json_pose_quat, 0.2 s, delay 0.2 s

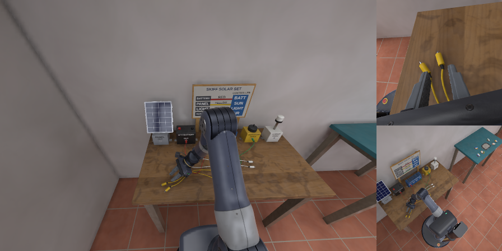R 420 221 60, -23 70 -68, 95 30 -1, 31. Base. Camera 27 149 754, 78 -4 -62, -5 -100 0
{"arm": {"position": [0.420, 0.221, 0.060], "rotation": [0.327, -0.543, -0.737, -0.234], "gripper": 0.031}, "base": [0.000, 0.000, 0.000]}

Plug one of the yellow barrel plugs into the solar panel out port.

{"arm": {"position": [0.417, 0.223, 0.052], "rotation": [0.330, -0.528, -0.749, -0.228]}}
